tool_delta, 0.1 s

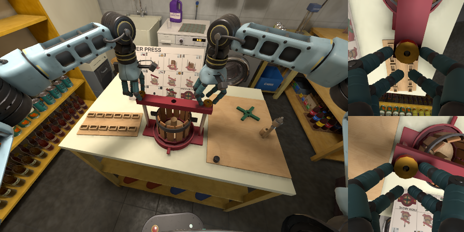R 122 343 374, -1 100 -2, -99 -2 -13, 35, tips 19 -25 130, 19 26 131, -19 10 126, -19 -11 127. L -147 344 406, 0 100 0, -6 0 -100, 35, tips 18 26 131, 19 -26 131, -19 -10 126, -19 11 127. Base. Head -4 50. Camera 1421, 0 77 64, 100 0 0

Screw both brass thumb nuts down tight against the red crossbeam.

R503512500501501424509t500496501i500503500m500516504r500485504 L504511500500500423510t500506500i500496500m500484504r500515504 B500500500
